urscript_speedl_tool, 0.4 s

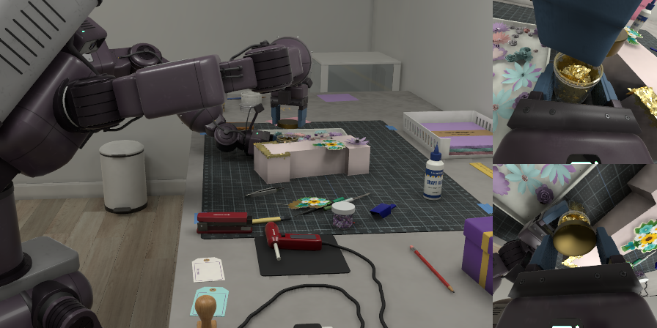R 118 393 1589, 0 100 0, 91 0 -42, 66. L 109 472 1588, 99 15 -8, -8 -1 -100, 60. Camera 514, 0 31 95, 100 1 0

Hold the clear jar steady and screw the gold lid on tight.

speedl(in_tool([-0.003, -0.002, 0.082, 0.00, -0.01, -0.02]), a=5) # right
rq_move(102) # right
speedl(in_tool([0.000, 0.000, 0.000, 0.00, 0.00, 0.00]), a=5) # left
rq_move(118) # left
